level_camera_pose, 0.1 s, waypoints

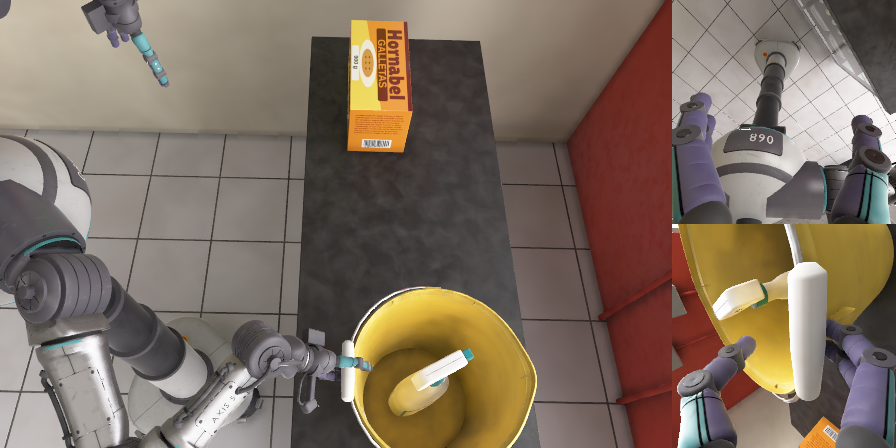R 43 793 160, 74 67 -1, -67 74 1, 40, tips 0 -23 96, 8 28 97, -8 28 97. L -245 512 501, 0 100 0, 70 0 -72, 83, tips 0 50 96, 8 -49 97, -8 -49 97. Camera 1077, 2 89 45, 100 -2 0
R511698290574567499433574501040t500500500i500500500m500500500 L439628375500600500570500428083t500500500i500500500m500500500

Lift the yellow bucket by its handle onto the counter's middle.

R511695290574567499433574501028t500502500i500496500m500496500
